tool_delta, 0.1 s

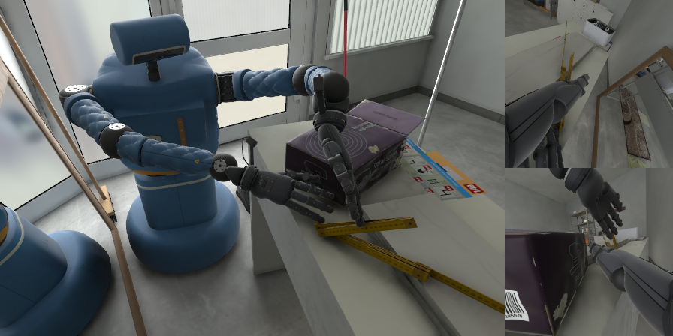R 126 510 616, 79 58 18, 46 -36 -81, 28, tips 58 103 74, 33 143 96, 6 153 101, -22 143 99. L 95 381 475, -68 58 -46, -70 -33 63, 27, tips 57 -103 74, 33 -140 101, 6 -153 101, -22 -147 94. Camera 1264, -1 57 82, 100 2 0

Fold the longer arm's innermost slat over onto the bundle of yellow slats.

R499498501501500501500t500500500i500500500m500501500r500501497 L496492509501496494500t500500500i500497496m500499499r500502502
